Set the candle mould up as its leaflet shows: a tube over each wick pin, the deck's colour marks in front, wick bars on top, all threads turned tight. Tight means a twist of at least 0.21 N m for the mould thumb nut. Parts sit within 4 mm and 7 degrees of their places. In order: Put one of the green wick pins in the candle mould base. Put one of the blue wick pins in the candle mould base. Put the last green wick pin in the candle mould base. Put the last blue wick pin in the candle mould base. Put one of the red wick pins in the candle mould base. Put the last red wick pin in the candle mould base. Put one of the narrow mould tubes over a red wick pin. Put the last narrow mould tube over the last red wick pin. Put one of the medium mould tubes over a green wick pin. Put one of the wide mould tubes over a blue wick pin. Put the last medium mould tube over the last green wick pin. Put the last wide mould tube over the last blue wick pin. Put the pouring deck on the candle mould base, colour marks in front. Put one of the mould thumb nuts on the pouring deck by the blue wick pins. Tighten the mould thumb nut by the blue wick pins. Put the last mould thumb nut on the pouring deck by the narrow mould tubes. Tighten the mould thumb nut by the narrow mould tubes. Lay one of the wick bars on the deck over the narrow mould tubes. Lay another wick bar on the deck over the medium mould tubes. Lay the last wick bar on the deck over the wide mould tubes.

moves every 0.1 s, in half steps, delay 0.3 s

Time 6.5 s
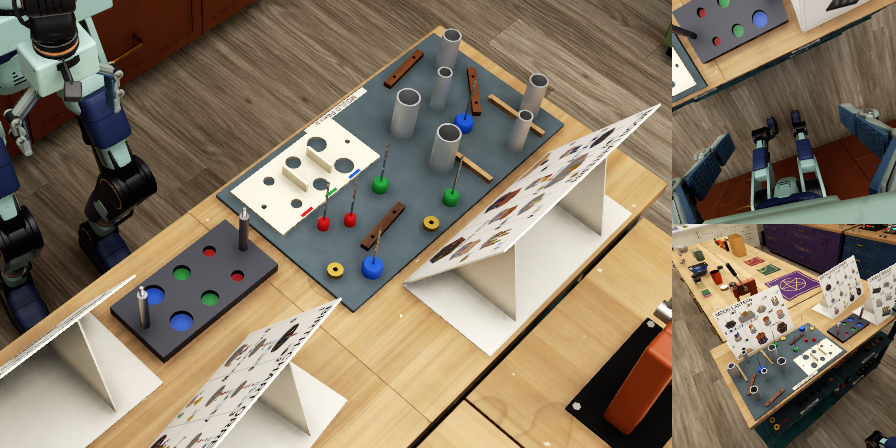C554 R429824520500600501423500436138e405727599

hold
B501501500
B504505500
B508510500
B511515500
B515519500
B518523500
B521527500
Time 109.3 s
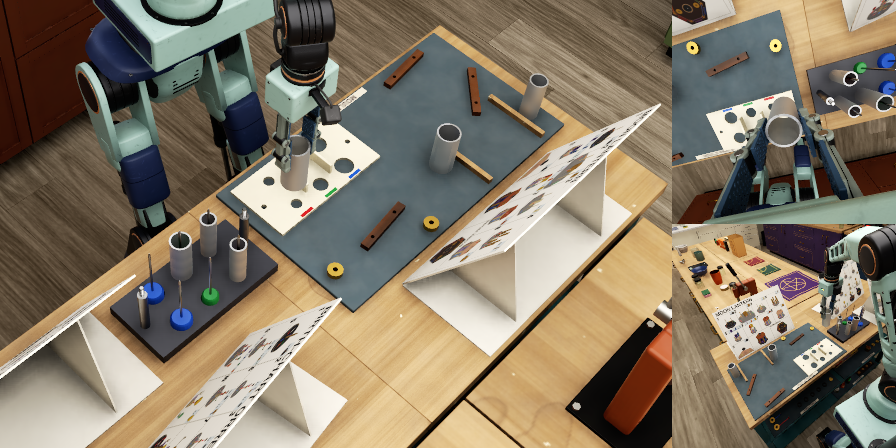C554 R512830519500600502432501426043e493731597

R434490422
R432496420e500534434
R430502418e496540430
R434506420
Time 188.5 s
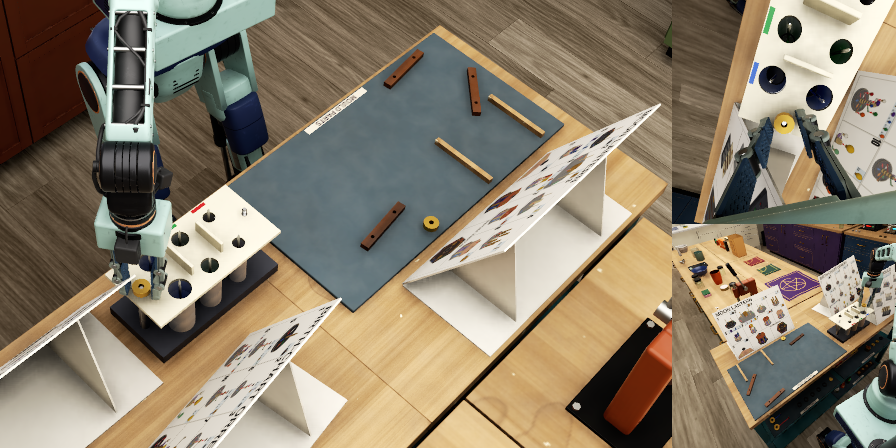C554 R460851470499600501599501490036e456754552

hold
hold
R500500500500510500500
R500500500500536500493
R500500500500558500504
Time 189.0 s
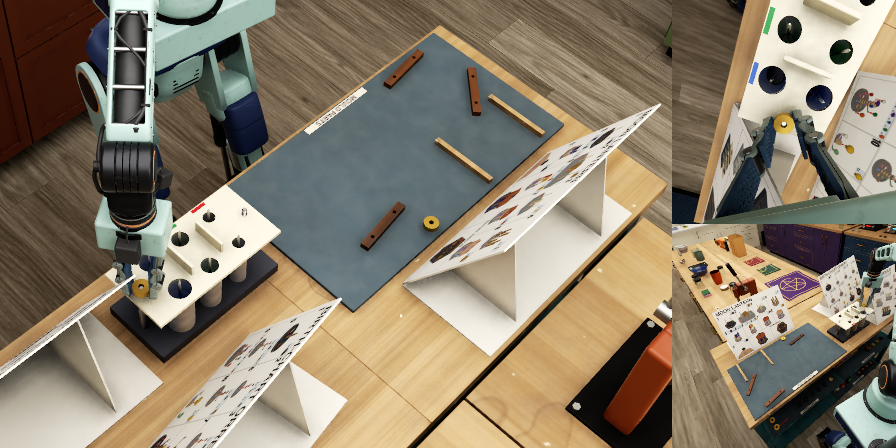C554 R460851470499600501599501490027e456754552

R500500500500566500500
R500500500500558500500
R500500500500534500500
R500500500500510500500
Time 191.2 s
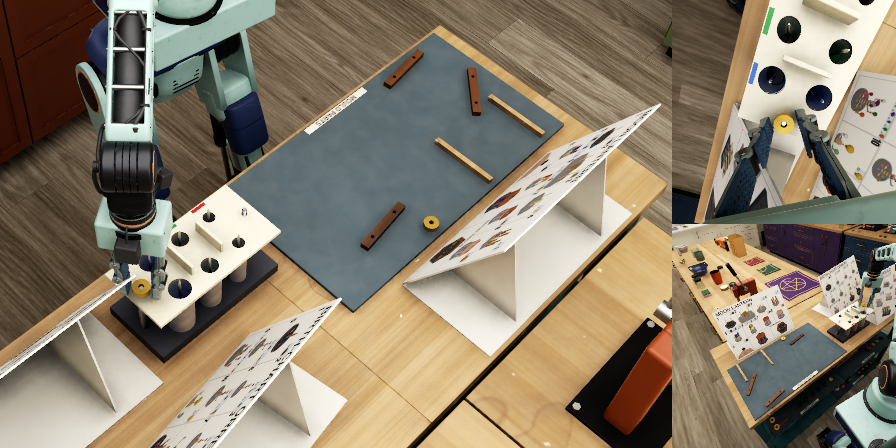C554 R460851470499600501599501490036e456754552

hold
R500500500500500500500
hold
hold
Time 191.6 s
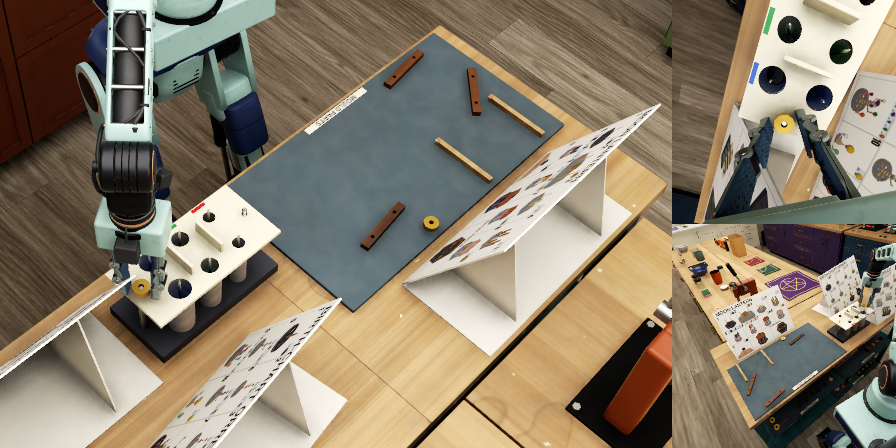C554 R460851470500600501599501489028e456754552

hold
R500500500500508500495
R500500500500534500500
R500500500500558500500
R500500500500568500500
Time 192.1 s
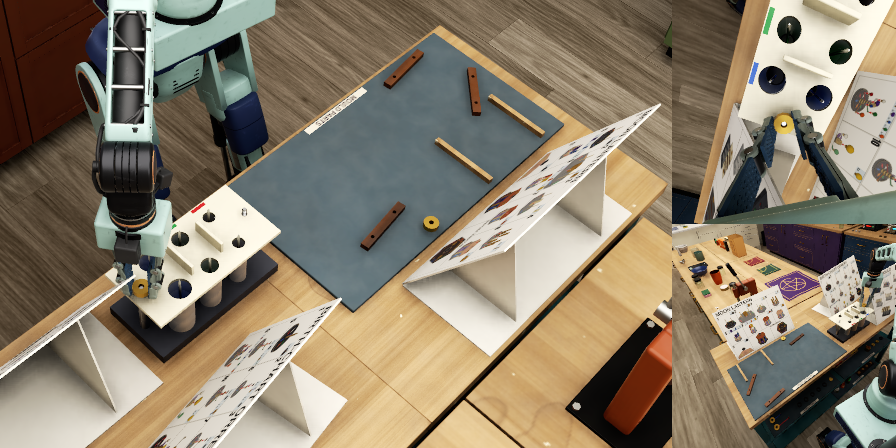C554 R460851470500600501599501487025e456754552

R500500500500560500500
R500500500500536500500
hold
hold
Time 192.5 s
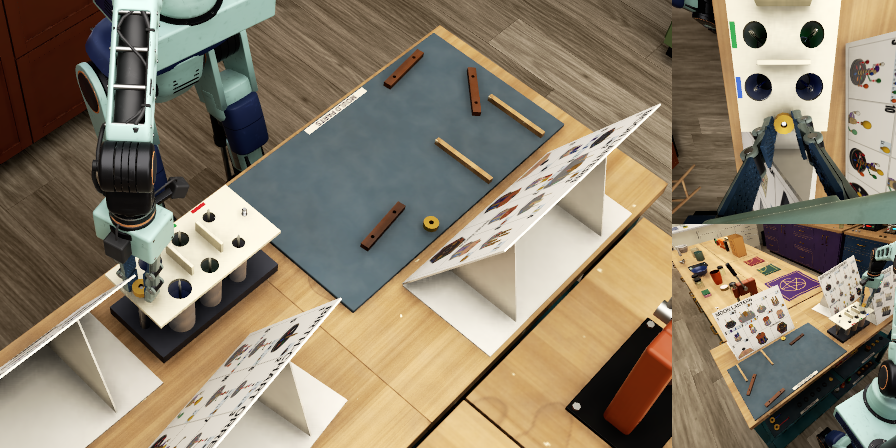C554 R460851470500600501584501445025e459754553

R500500500500500500511
hold
hold
hold
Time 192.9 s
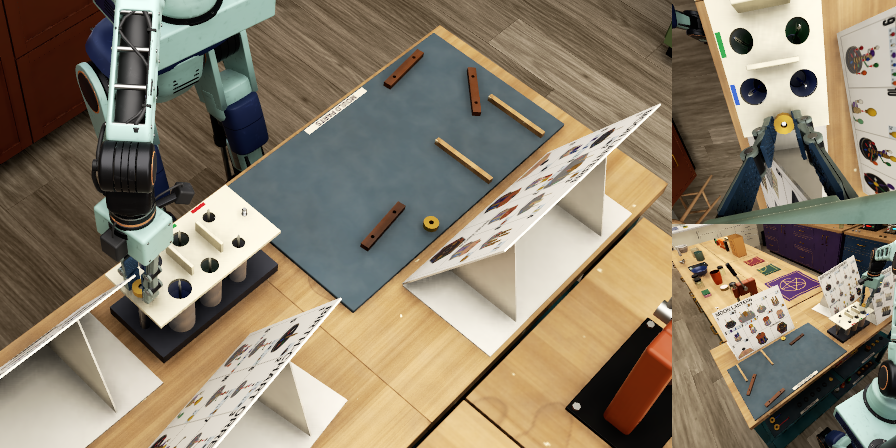C554 R460851470500600501581501441028e459754553

R500500500500498500500
R500500500500478500500e504500502
R500500500500452500500
R500500500500436500500
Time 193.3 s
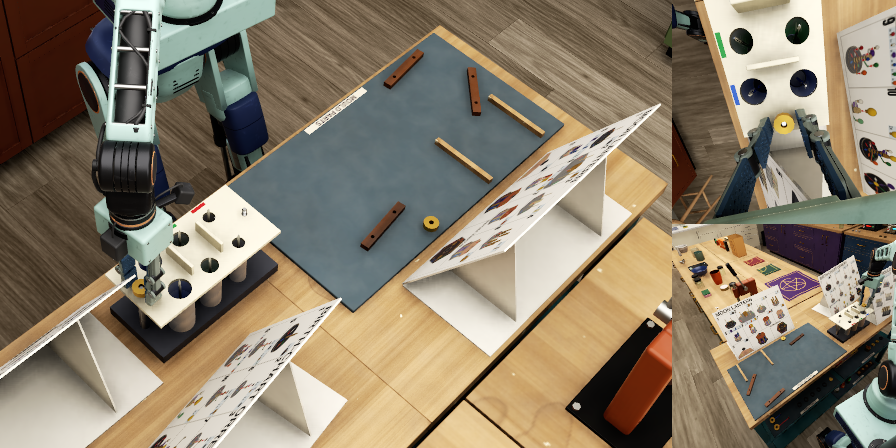C554 R460851470500600501581501441036e459754553

R498500500500432500500
R500500500500452500500
R500500500500480500500
hold
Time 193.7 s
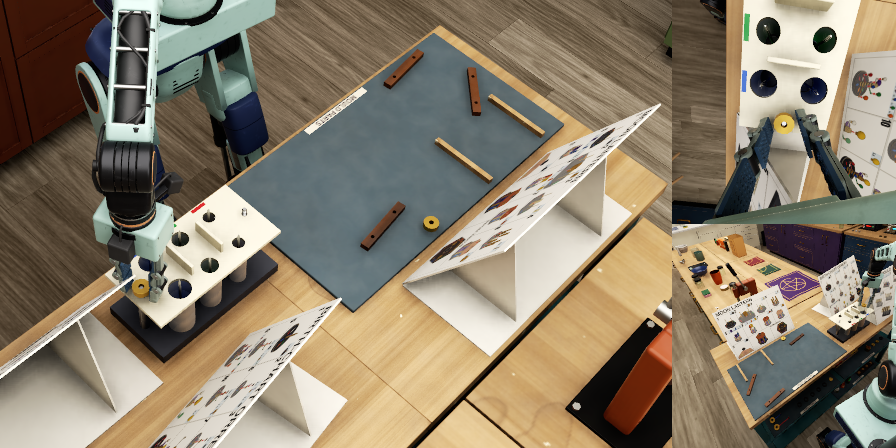C554 R460851470500600501598501481036e457754553

hold
R500500500500502500484
hold
hold
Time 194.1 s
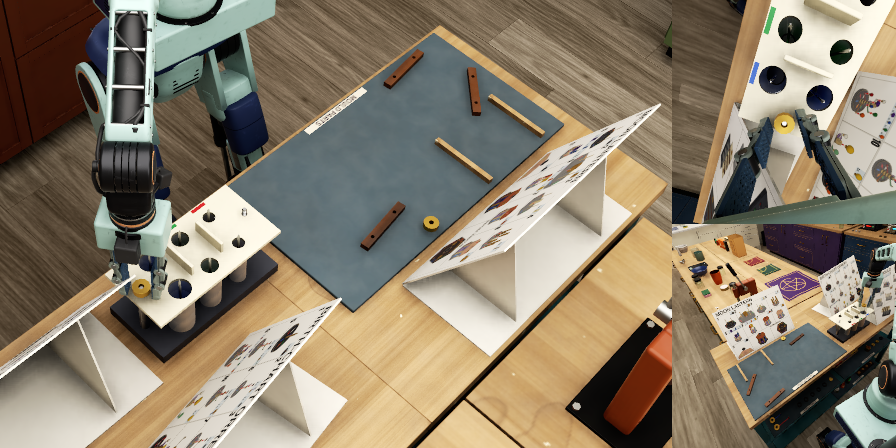C554 R460851470500600501599501490036e456754553

hold
hold
hold
hold
hold
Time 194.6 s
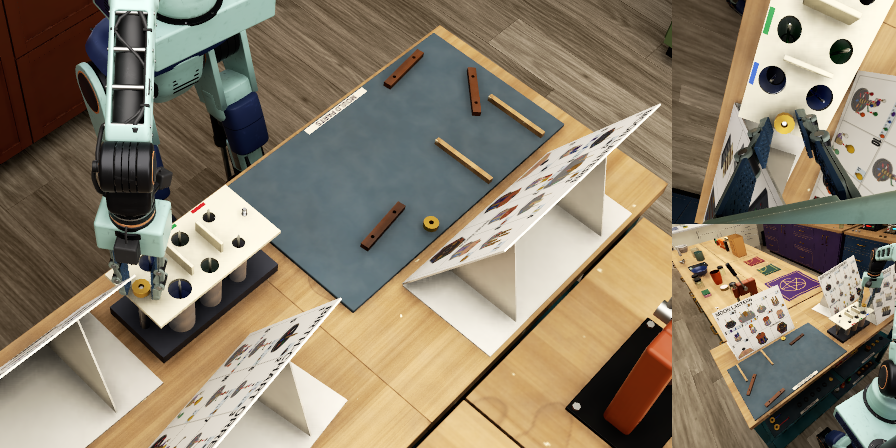C554 R460851470500600501599501489036e456754553

R500500500500508500500
R500500500500534500500
R500500500500558500500
R500500500500568500500
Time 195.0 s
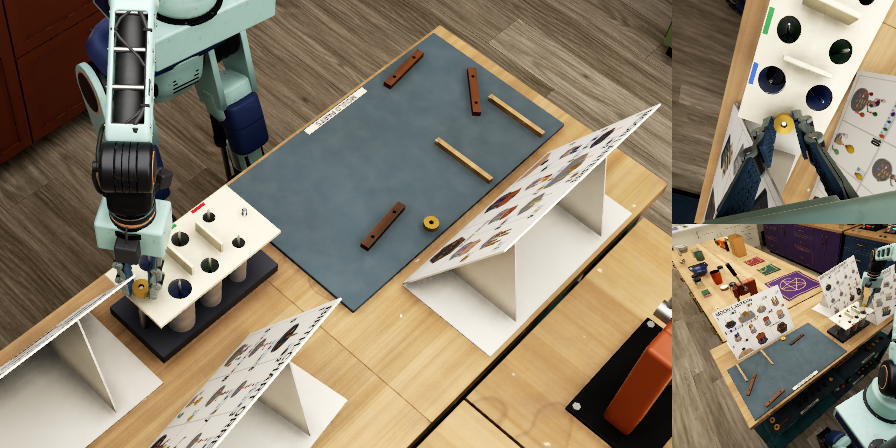C554 R460851470500600501599500488027e457754553

R500500500500560500500
R500498500500534502500
hold
R500498500500502500500
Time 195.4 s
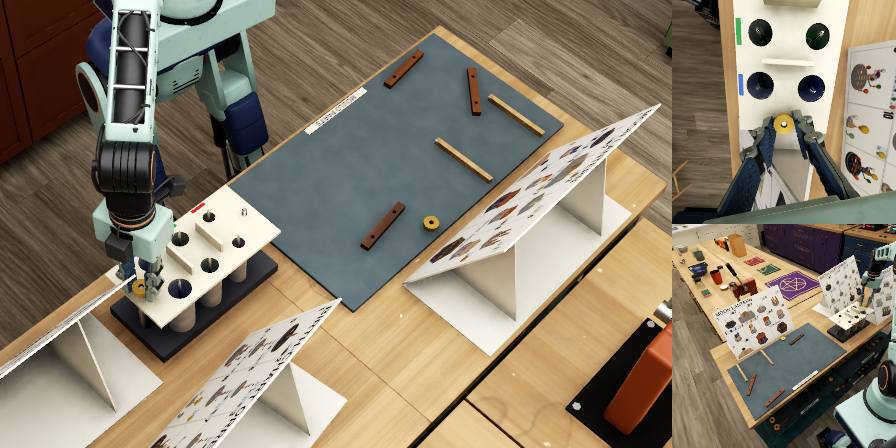C554 R460851470500600501586500449027e459754553

hold
R500498500500500500510
R500498500500500500509
hold
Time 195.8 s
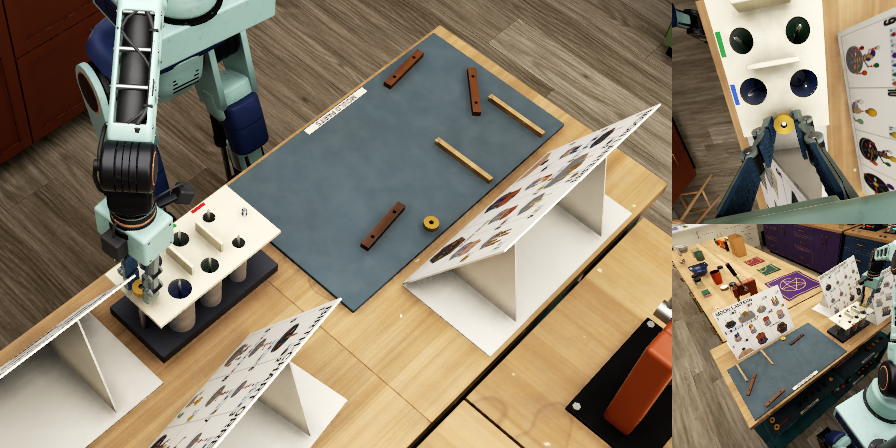C554 R460851470500600501581501441027e460754553

hold
R500502500500490500500
R500502500500464500500
R500500502500442500500
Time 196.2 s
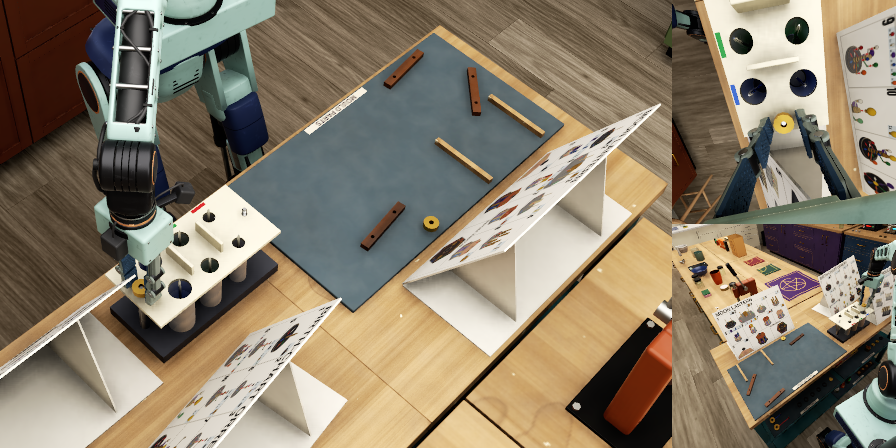C554 R460851470500600501581501441036e460754553

R500500500500434500500
R500500500500438500500
R500500500500466500500
hold
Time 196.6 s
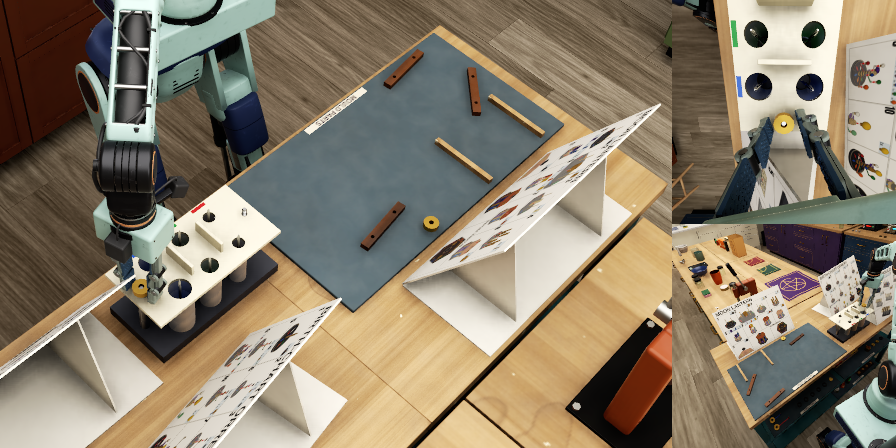C554 R460851470499600501595501468036e457754553

R500500500500500500500
hold
R498500500500500500485
hold
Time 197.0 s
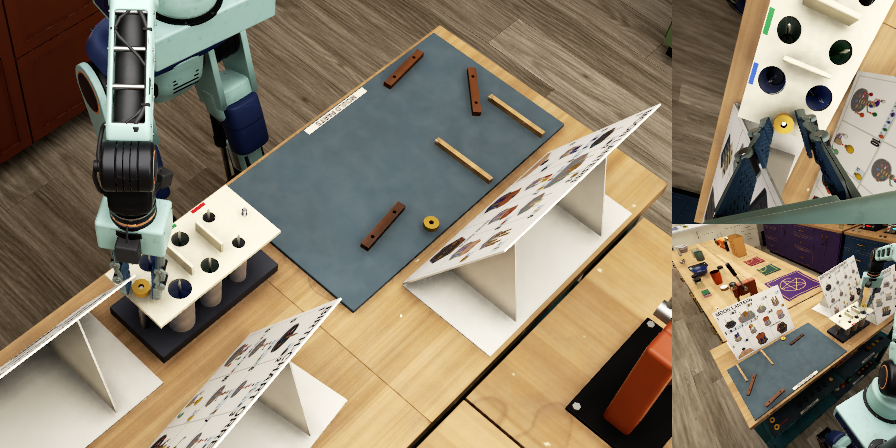C554 R461851470499600501599501490036e456754553

hold
hold
R500500500500508500500
R500500500500534500493
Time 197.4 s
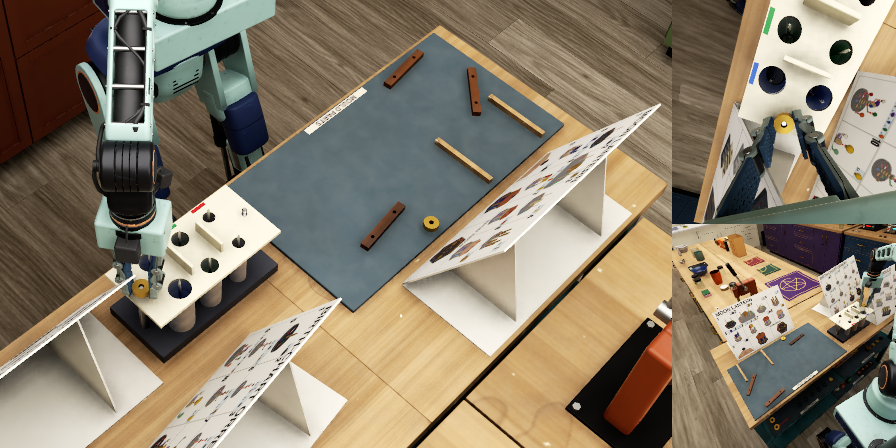C554 R460851470499600501599501490027e456754553

R500500500500560500504
R500500500500570500500
R500500500500558500500
R500500500500534500500
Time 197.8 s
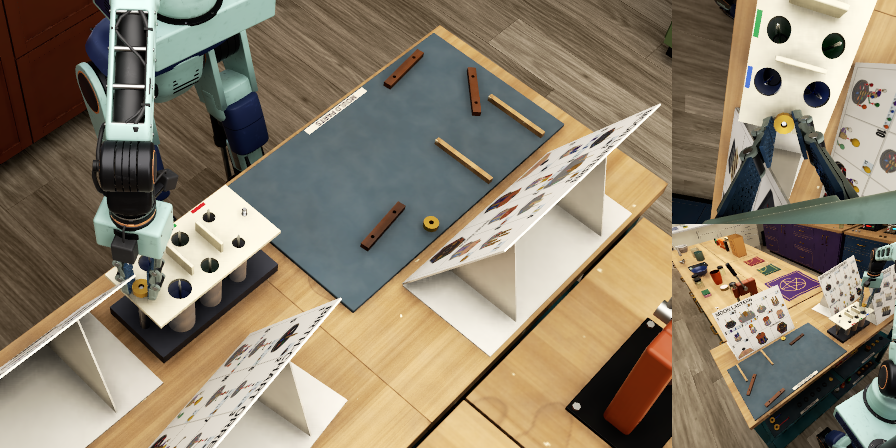C554 R460851470500600501594501465027e457754553

hold
hold
hold
hold
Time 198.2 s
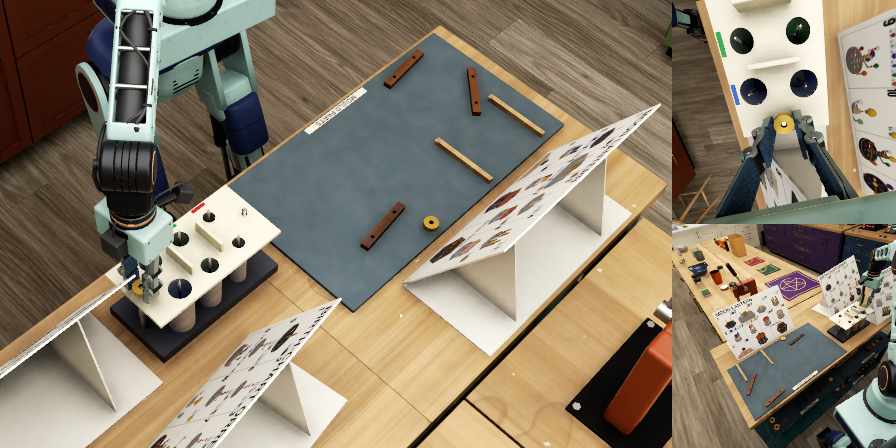C554 R460851470500600501581501441027e459754553

R500500500500500500510
R500500500500500500509
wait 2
R500500500500492500500
R500500500500466500500
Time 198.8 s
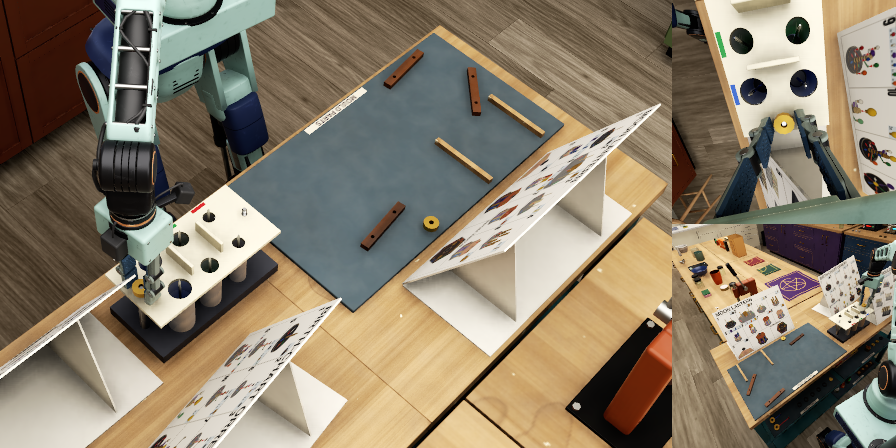C554 R460851470500600501581501441036e459754553

R500500500500442500500
R500500500500432500500
R500500500500438500500
R500500500500466500500
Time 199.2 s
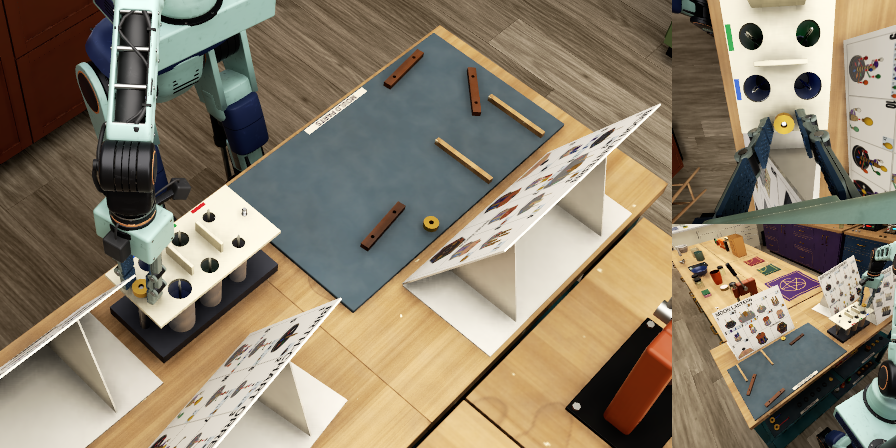C554 R460851470500600501592501461036e458754553

R498500500500490500500
hold
hold
R502500500500500500485
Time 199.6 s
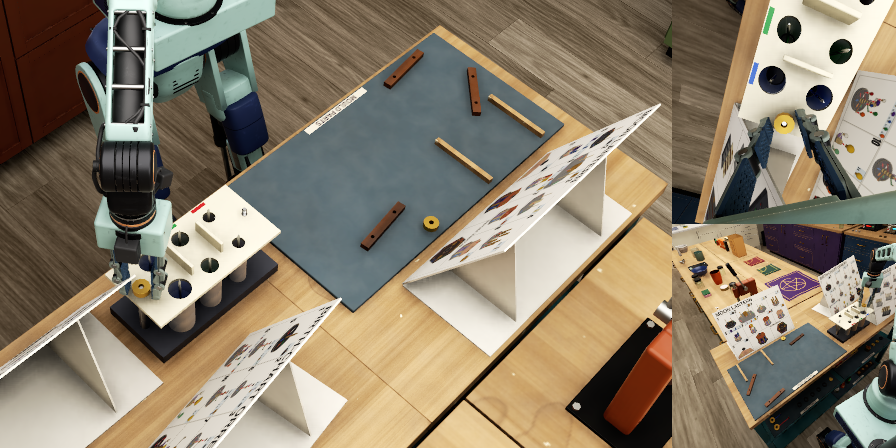C554 R460851470499600501599501490036e456754553

hold
hold
hold
hold
hold
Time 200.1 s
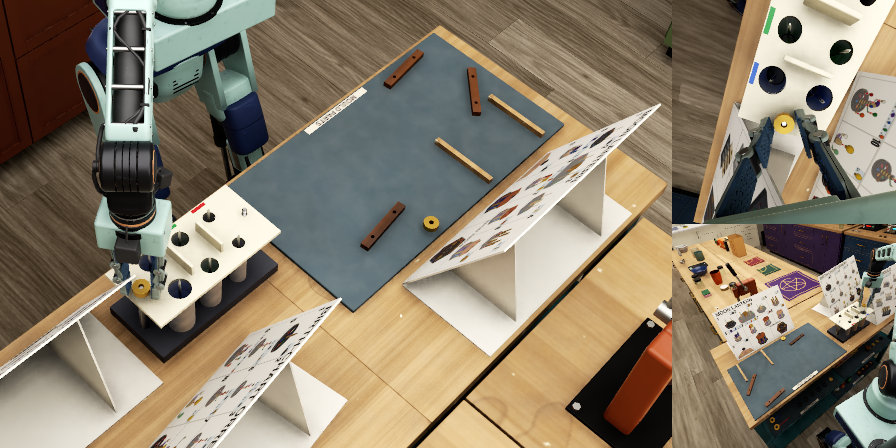C554 R460851470499600501599501490026e456754553

R500500500500510500495
R500500500500536500500
R500500500500558500500e520498501
R500500500500566500500
R500500500500560500500
